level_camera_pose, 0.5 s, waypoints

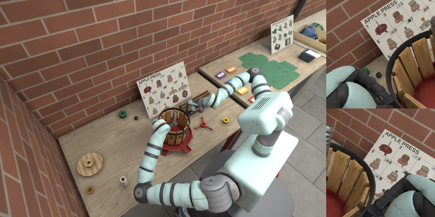R 180 890 729, -29 95 -12, -62 -9 78, 7, tips 13 23 105, 18 43 106, 4 43 104. L 3 886 594, 22 97 15, 59 -1 -81, 7, tips 13 -29 104, 17 -48 105, 3 -49 105. Base. Camera 1092, 2 76 65, 100 -3 0
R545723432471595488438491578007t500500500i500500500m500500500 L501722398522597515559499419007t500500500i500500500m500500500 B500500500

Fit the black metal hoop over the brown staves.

R545726432471595488438491578000t500516495i499493497m500495497 L501725398522597515559499419000t500488496i500507498m500505498
